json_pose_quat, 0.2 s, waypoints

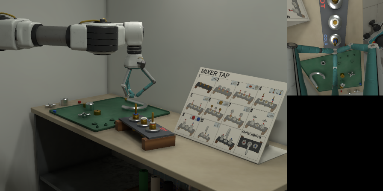R 420 -560 127, 0 0 -100, -29 96 0, 12, tips 0 -12 166, 11 6 167, -11 6 167. Base. Camera -1182 -1189 571, 91 34 -24, 35 -94 1
{"arm": {"position": [0.420, -0.560, 0.127], "rotation": [0.001, -0.145, 0.989, -0.002], "gripper": 0.012, "thumb": [0.000, -0.012, 0.166], "index": [0.011, 0.006, 0.167], "middle": [-0.011, 0.006, 0.167]}, "base": [0.000, 0.000, 0.000]}

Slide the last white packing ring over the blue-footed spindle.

{"arm": {"position": [0.417, -0.563, 0.128], "rotation": [-0.002, -0.142, 0.990, -0.003], "gripper": 0.000, "thumb": [0.000, -0.006, 0.162], "index": [0.004, 0.002, 0.162], "middle": [-0.004, 0.003, 0.163]}}
